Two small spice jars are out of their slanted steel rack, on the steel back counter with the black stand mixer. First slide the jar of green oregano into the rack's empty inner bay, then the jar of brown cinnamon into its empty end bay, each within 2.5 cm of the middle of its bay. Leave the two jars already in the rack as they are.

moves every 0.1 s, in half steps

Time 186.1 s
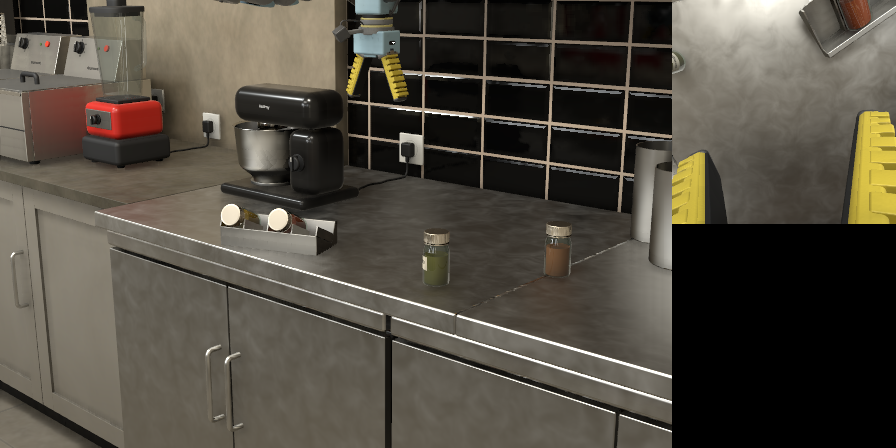C514 R519557729500600500428500569092e488493681

hold
R500504500
R500512500e500512500
R500524500e500526500
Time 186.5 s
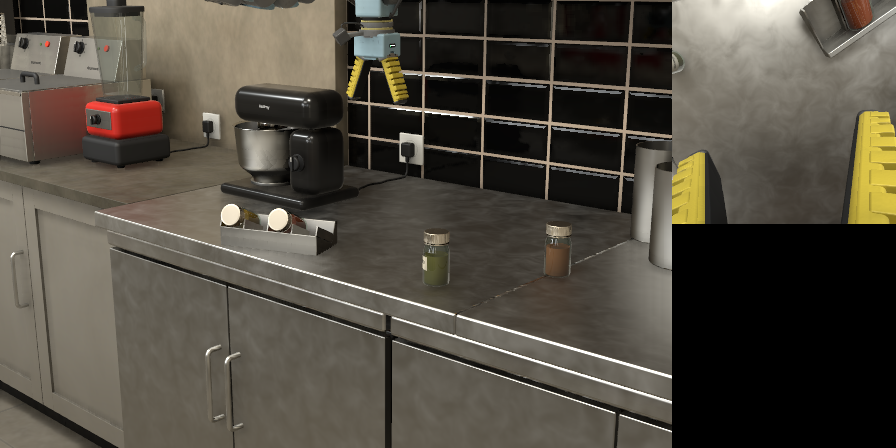C514 R519559729500600500428500569092e488494681

R499536501e500538500
R500546500e500544500
R500552500e500548500
R500550500e500548500
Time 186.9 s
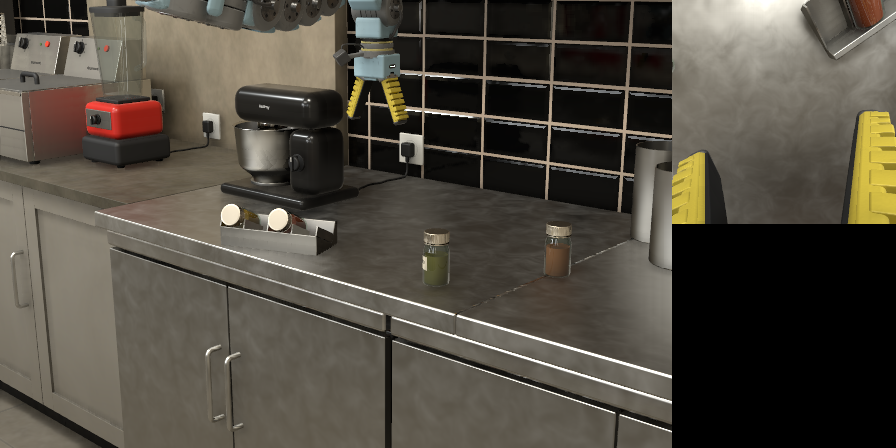C514 R519569729500600500428500569092e488503681

R500544500e500544500
R500540500e500542500
R500540500e500540500
R500540500e500540500
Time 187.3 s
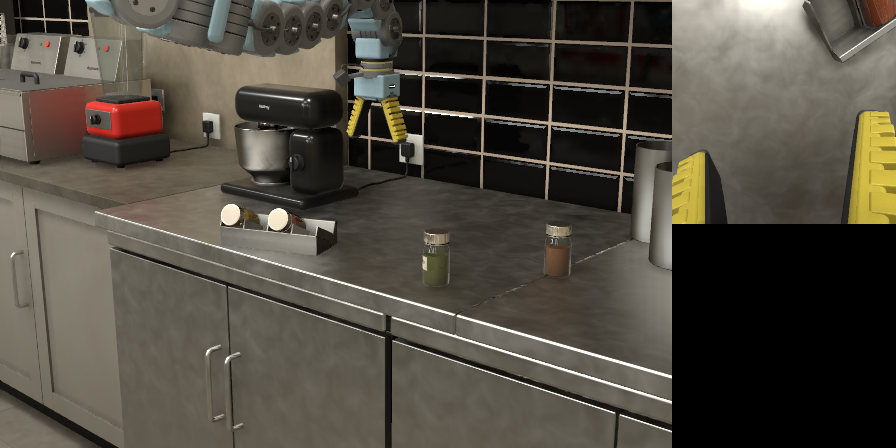C514 R519579729500600500428500569092e488513681

R500540500e500540500
R500536500e500538500
R500538500e500540500
R500540500e500542500
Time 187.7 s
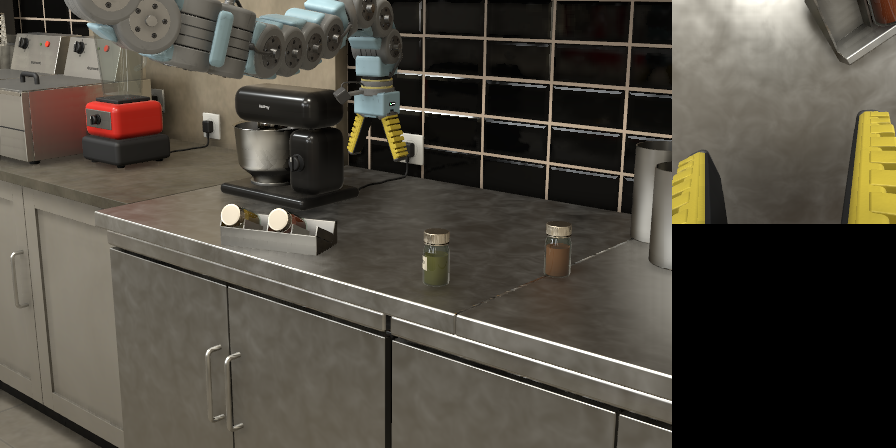C514 R519588729500600500428500569092e488521681

R500542500e500542500
R500542500e500542500
R500540500e500540500
R500530500e500536500
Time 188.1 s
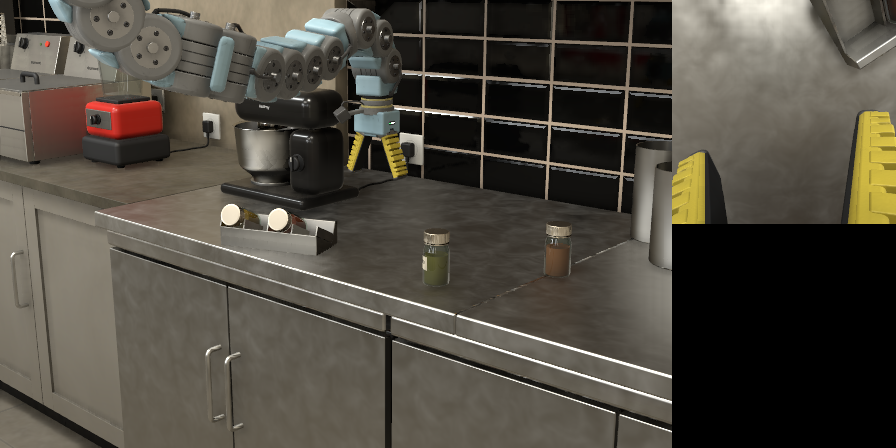C514 R519596729500600500428500569092e488531681

R500516500e500524500
hold
R501502501
hold
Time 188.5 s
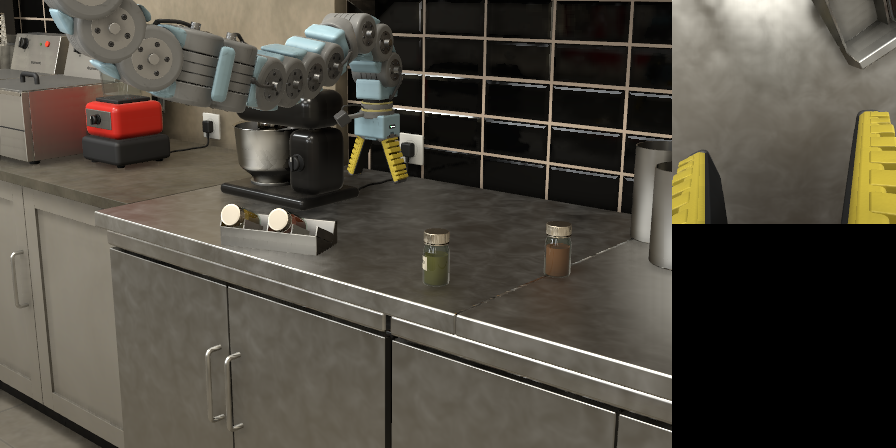C514 R519598729500600500428500569092e488534681

hold
hold
R507500481503506494478e489514476
R514496461505512489500
R517494450507516487500
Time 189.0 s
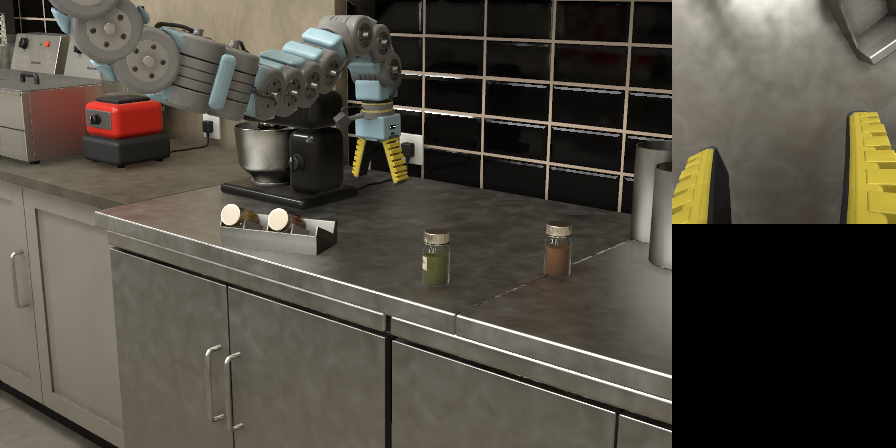C514 R521597725505600502431502572076e486537677

R520492450508520486500
R528492441507522484500
R531492435508524483500
R532490434509524481500
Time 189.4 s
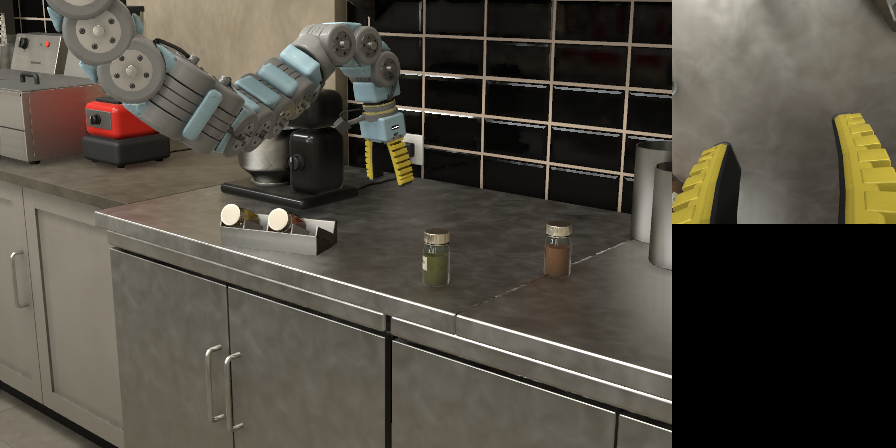C514 R526595713517598508444503582070e473545672

R530494424508526480500
R529496420506526479500
R522498416506526479500
R520500412506526479500
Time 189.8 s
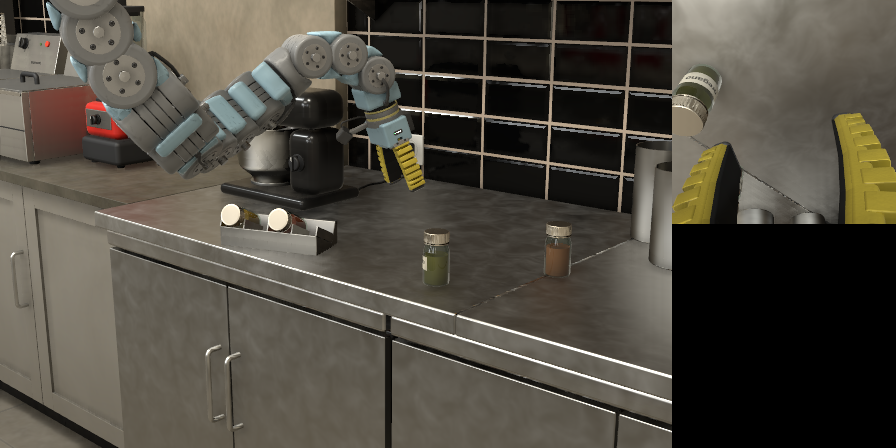C514 R532593696532594511461503592070e460552671

R517506409508526480500
R514512409508526480500
R515518420506524479500
R516524436504522481500
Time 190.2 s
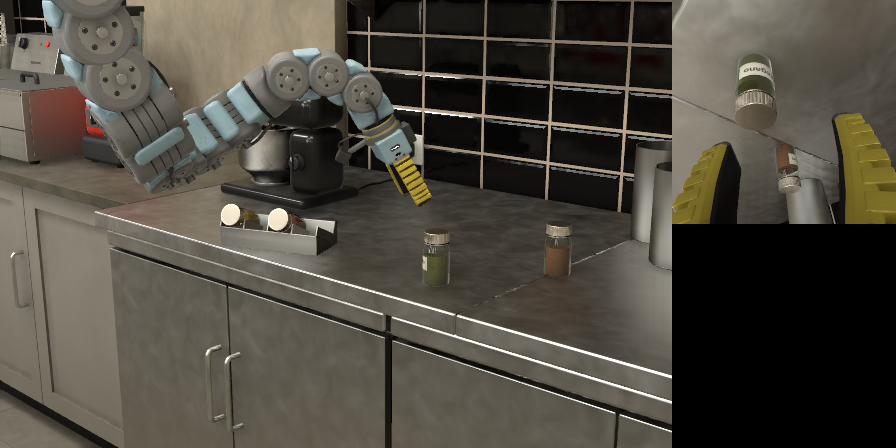C514 R535596677547588510479500598070e451559667

R514514461502514489500
hold
hold
hold
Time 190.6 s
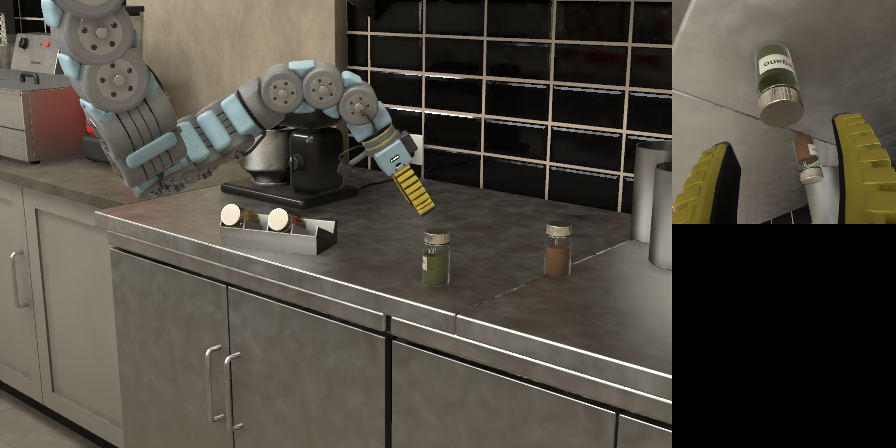C514 R537598672552585508485500599070e449562665

hold
R520536502
R537566505
R537566502
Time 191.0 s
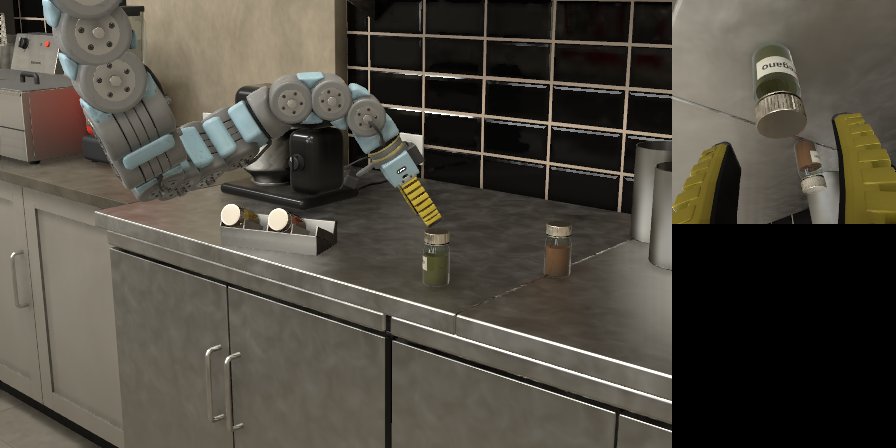C514 R541605672552585507485501599070e453567663

R527548503
R516526504501500499500
R506508500
hold
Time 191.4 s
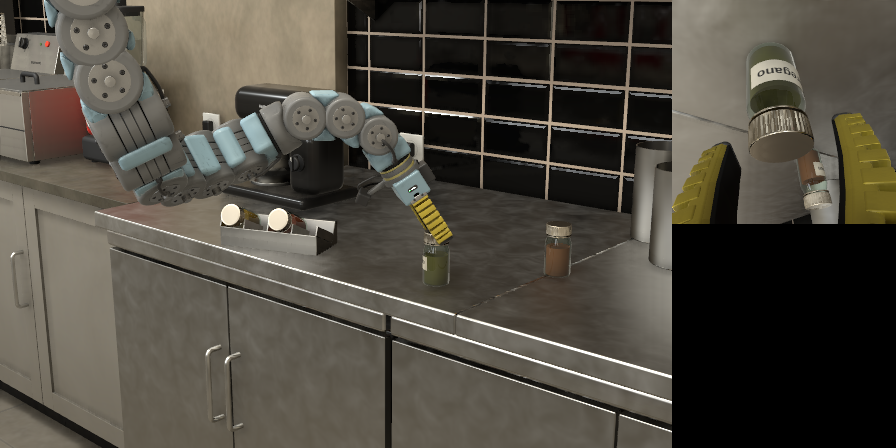C514 R545611673553585507485500599070e456570661

hold
R499502501500500500460
R499502501500500500460
R500500500500500500460
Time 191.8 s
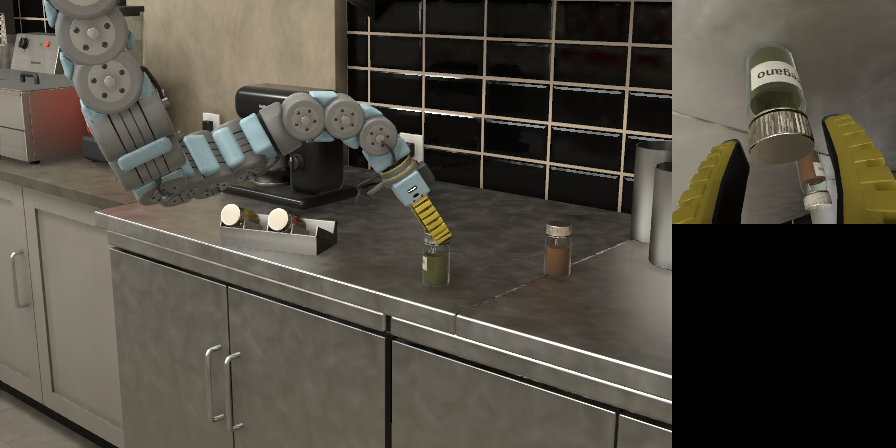C514 R545612673553585508485500599051e456570661

R500500500500500500460
R500502500500500500490
R500502500500500500490
R497496500501500501490
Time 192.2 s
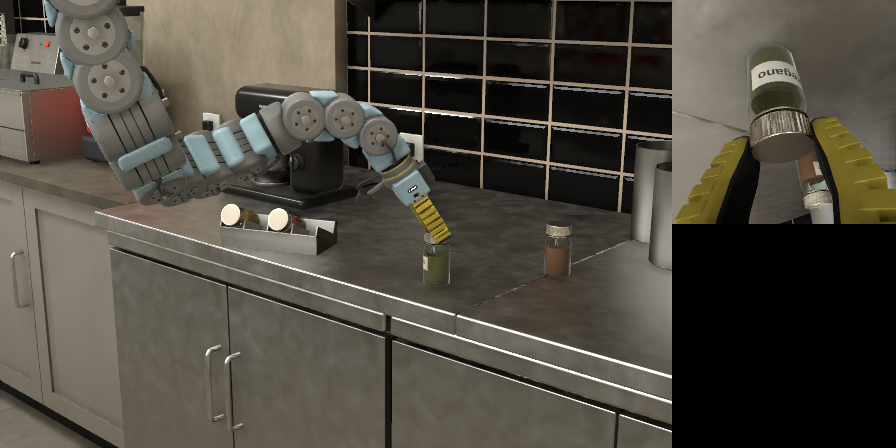C514 R545611673553585508485500599042e456570661

R486468503507504501490
R473436511516508501500e482476513
R453424527526512502500e465470519
R436432542531516502500e444468524
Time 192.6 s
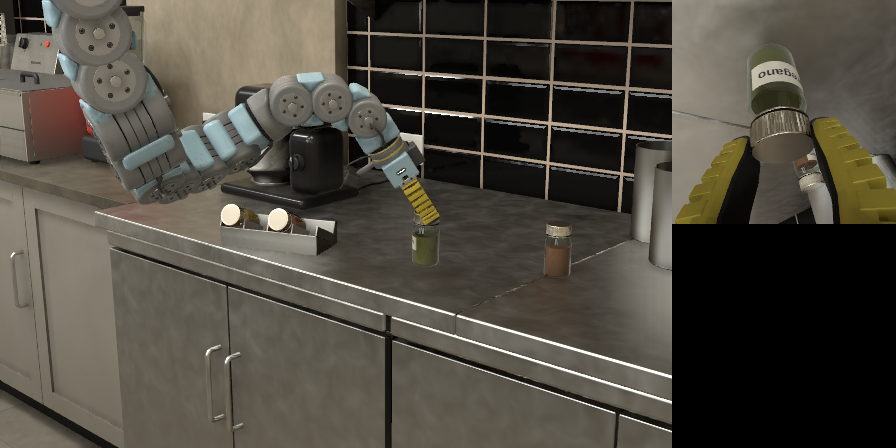C514 R539600676552584515490488599042e451566663

R430450557533518503500e436482522
R430464569533518500500e430490522
R430474577534516499500e421498517
R426482579534516499500e414504510
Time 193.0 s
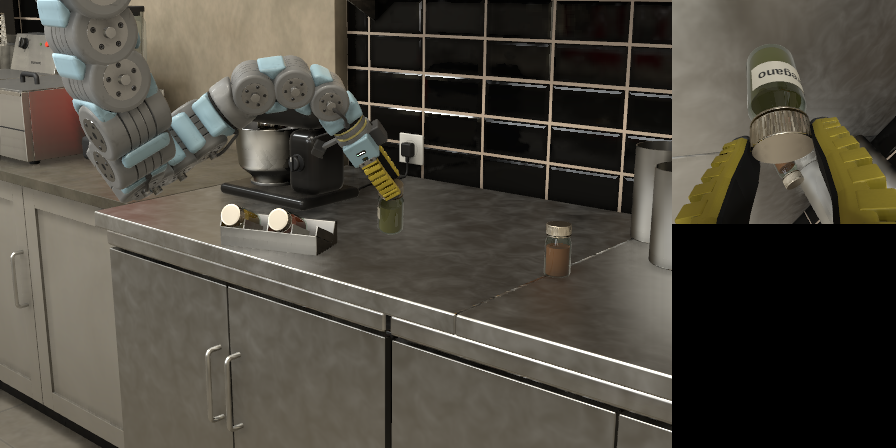C514 R523592690554579530503463593042e435563668

R423488576531516496500e411518504
R419494575530514498500e408524496
R414496565528514496500e402518490
R410498558527514495500e400526480
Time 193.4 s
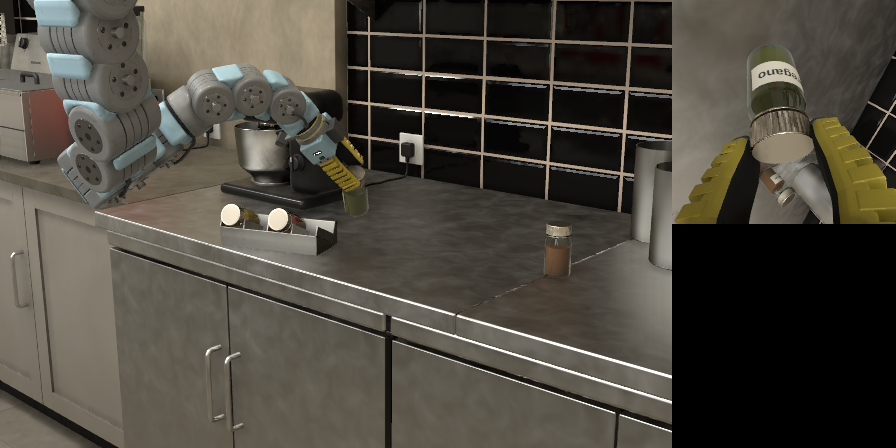C514 R505590706559570540513443581042e415566667

R404500550527512495500e397526469
R399506540525510494500e397526461
R395508527525512494500e399532449
R394508519525512494500e402530441
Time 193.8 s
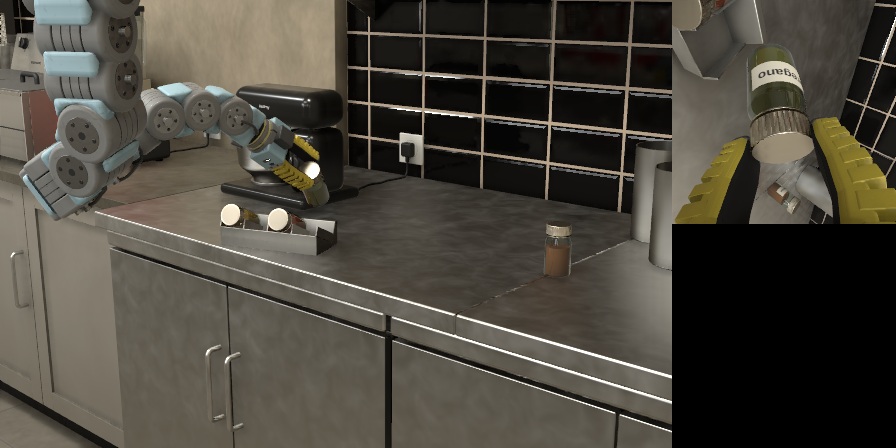C514 R482591715566559547517428567042e392573659

R394514507524512492500e410538429
R395520500524512492500e427550420
R404526497525512491500e441552420
R415536494525512491500e457558423
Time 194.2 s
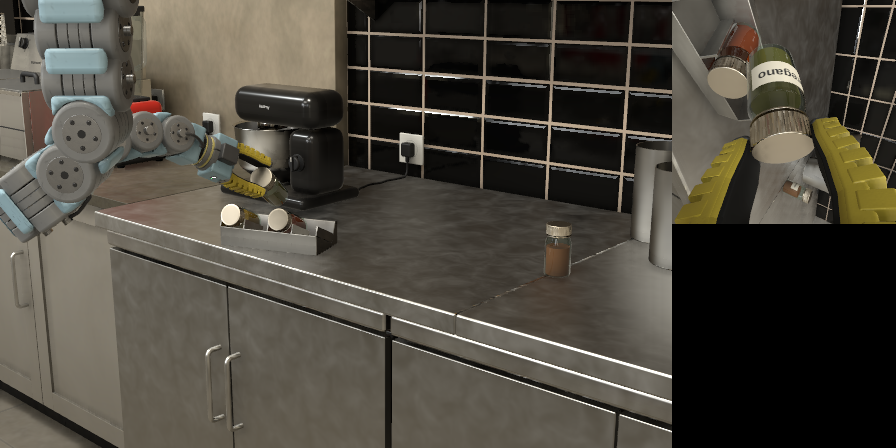C514 R460595715574545549517416551042e375582642

R433546498522512494500
R456560503518510495500
R480548503511506497500
hold
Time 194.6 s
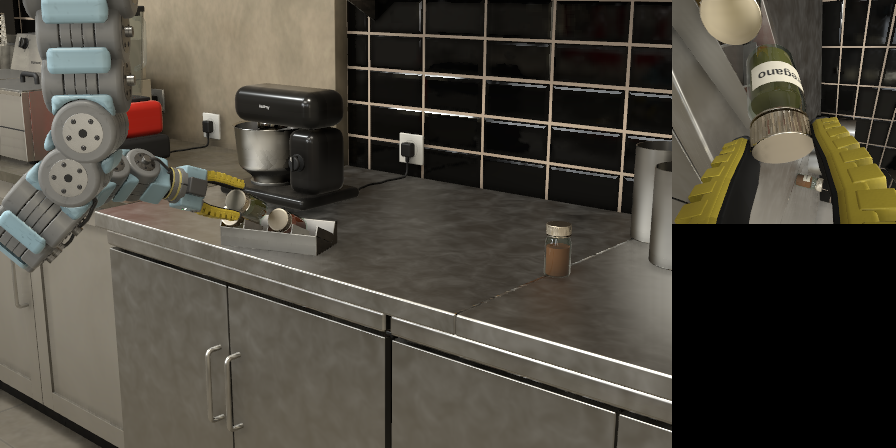C514 R449606715580534549515409538042e375596632

R500500500503500503500
hold
R501500501
R508514518
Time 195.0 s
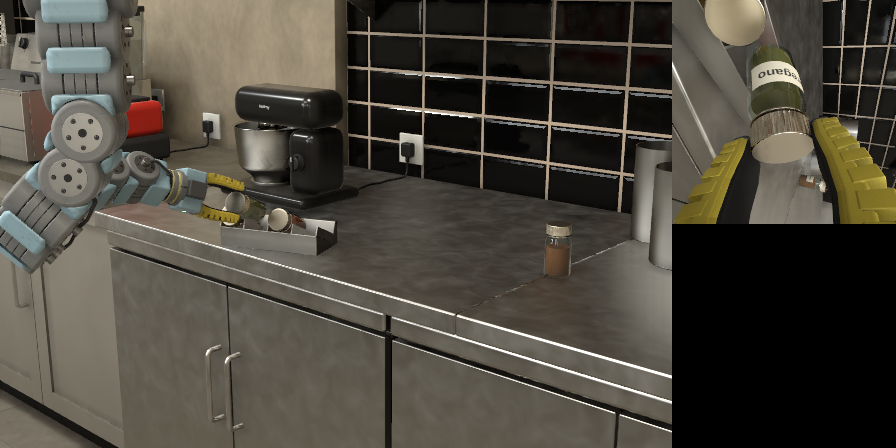C514 R449606715580535550516409537042e375596632

R517534538500502500500
R523542552499502499500
R523542560
R524532553
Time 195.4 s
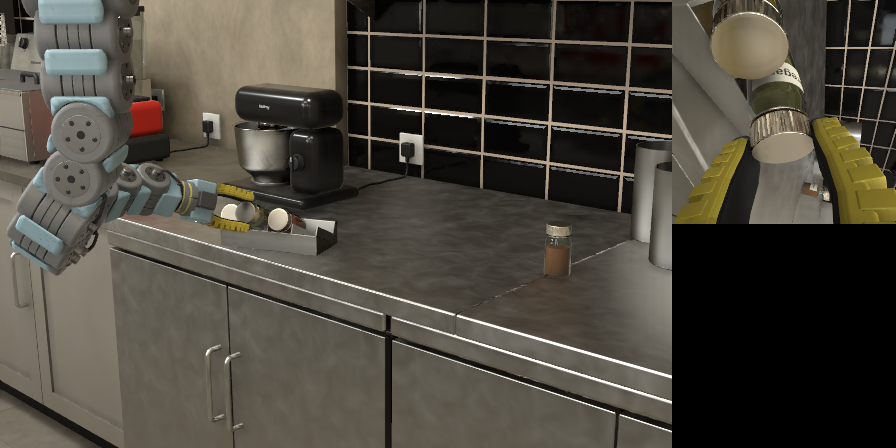C514 R453615726581534548516409538042e382601641

R520520540
R509514520
R502506507
hold
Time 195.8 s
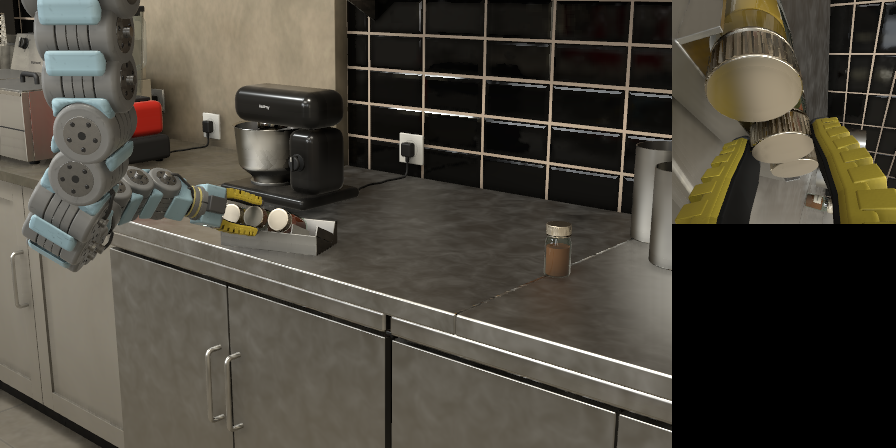C514 R456617732581534549516409537042e386602646

hold
R500500500500500500533
hold
hold
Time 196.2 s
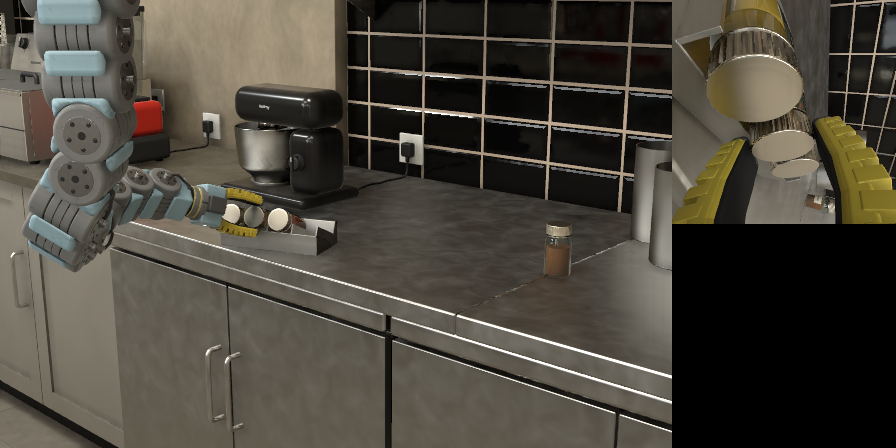C514 R456618732580534549516409537054e386602646

hold
hold
hold
R498496490
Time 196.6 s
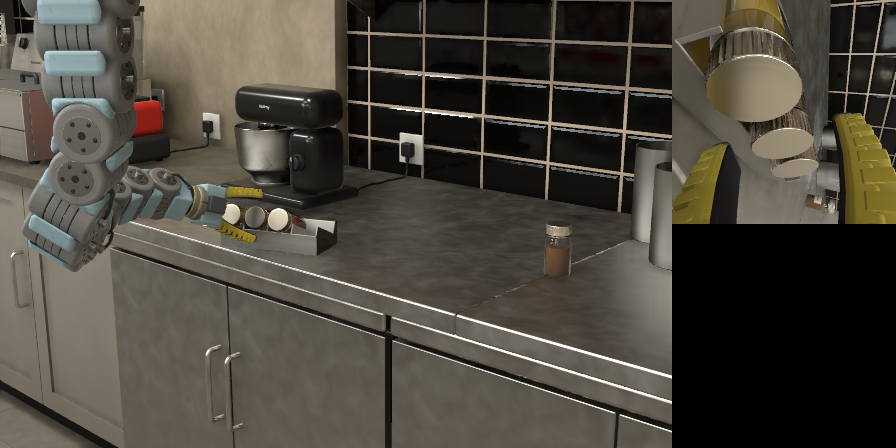C514 R456618732580534549516409537071e386602646

R496480466496498499500
R505468442490494499500e468472461
R538468437483490498500
R572468444477488495500
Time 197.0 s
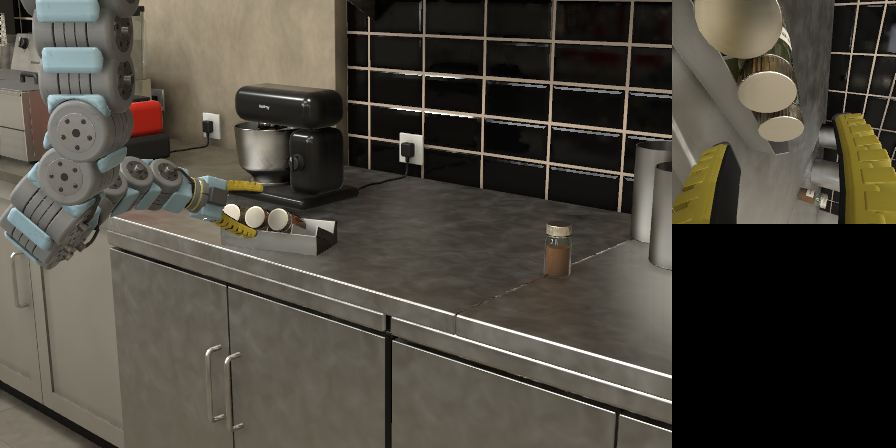C514 R459612721578538550514412545071e381597640

R590470451477488495500
R595478455477488495500
R596480462477488495500e572512508
R597480465477488495500
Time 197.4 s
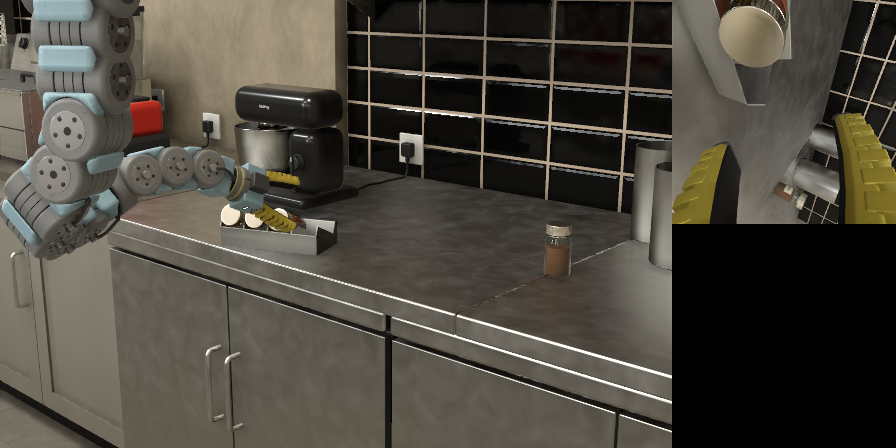C514 R479607711574544550506421561071e391594641

R597482467477486495500
R597484470477486495500
R597486470476486496500
R598488469476486496500
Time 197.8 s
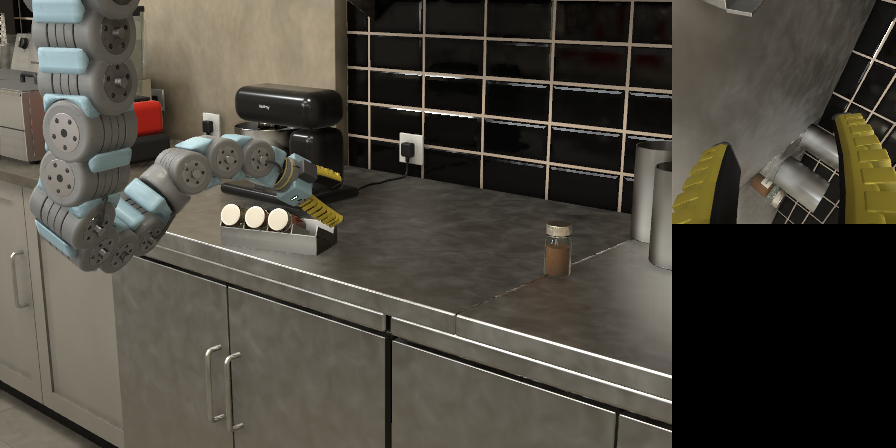C514 R501603704571550550496433574071e415597641

R598490469476488496500
R598490469477488498500
R597488470477486498500
R598490469477486498500
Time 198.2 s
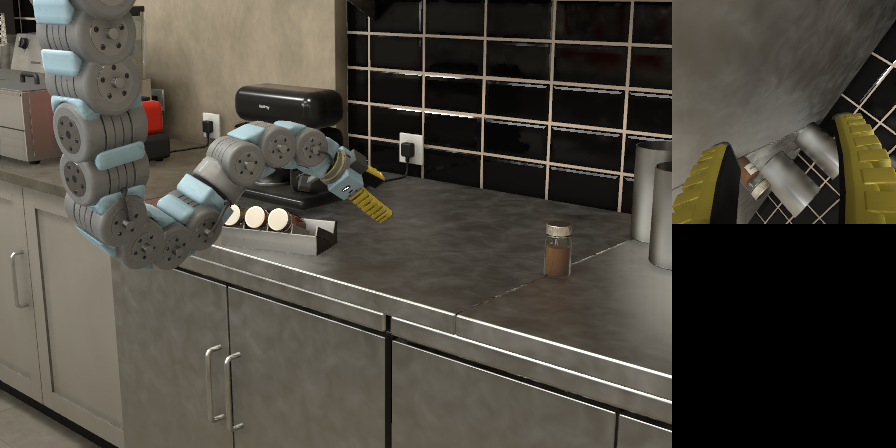C514 R523601697567557547486447584071e439595641

R598490472477486498500
R600490473477486498500
R598494472477488498500
R598492472477488495500
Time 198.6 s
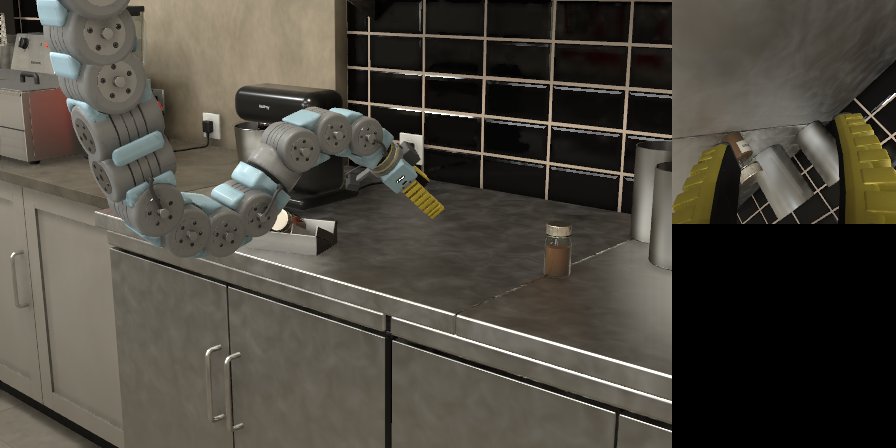C514 R545599691564564543476463590071e463589639

R598492474477486495500
R597492476479486496500
R600494476479486496500
R597498476477486498500
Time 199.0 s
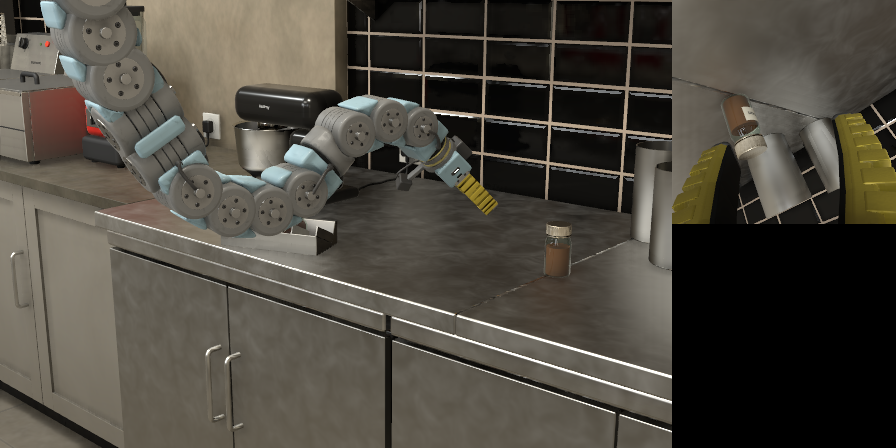C514 R568598685561569538465480592071e484581635

R598496477476488496500
R596500480477488495500
R586506485481488496500
R566508491484490496500
